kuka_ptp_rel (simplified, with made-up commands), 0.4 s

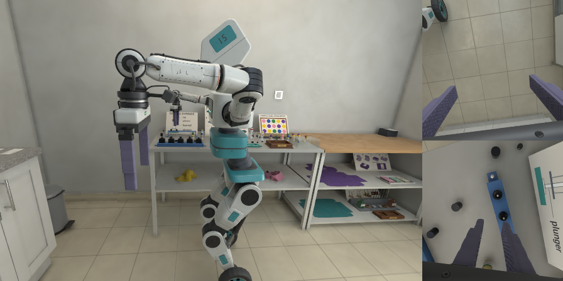R joints 48 85 -37 77 -96 101 14, 378 -616 122, 0 1 -100, -41 -91 -1, 32. L joints -12 115 11 72 114 -95 -12, 386 600 244, 0 0 -100, 0 100 0, 128. Torso joints 318. Base. Camera 254 1079 469, -11 -96 -28, -99 10 4

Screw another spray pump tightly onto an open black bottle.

R: PTP_REL {A1 1.60, A2 -1.70, A3 0.49, A4 -5.43, A5 -2.44, A6 1.50, A7 -10.30}
L: PTP_REL {A1 0.09, A2 -0.02, A3 -0.03, A4 0.06, A5 -0.03, A6 -0.02, A7 0.03}
